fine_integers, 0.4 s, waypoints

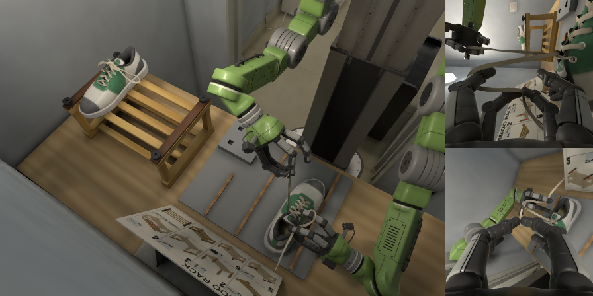R 521 -19 318, 15 82 -56, 37 -57 -74, 0, tips 18 -5 144, 18 10 145, -18 31 146, -18 -37 147. L 588 53 171, -2 -99 15, 5 -15 -99, 68, tips 19 37 146, 18 -47 147, -18 1 139, -18 11 144. Base. Camera 880 50 1024, -39 -30 -87, -55 84 -4
52065,-1918,31792,-21651,-3291,-3736,0,1822,-455,14417,1842,994,14454,-1842,3090,14647,-1842,-3721,14688,58798,5329,17103,754,20281,-23650,6840,1855,3738,14638,1842,-4702,14668,-1842,56,13882,-1842,1075,14442,0,0,0

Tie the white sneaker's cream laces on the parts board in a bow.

48928,3754,31684,-17216,-3030,-3663,0,1845,435,13974,1842,-322,13799,-1842,3014,14696,-1842,-3745,14691,58609,5202,17230,746,20294,-23630,6923,1860,3728,14627,1842,-4730,14645,-1842,328,13744,-1842,602,14257,-6,-11,-2
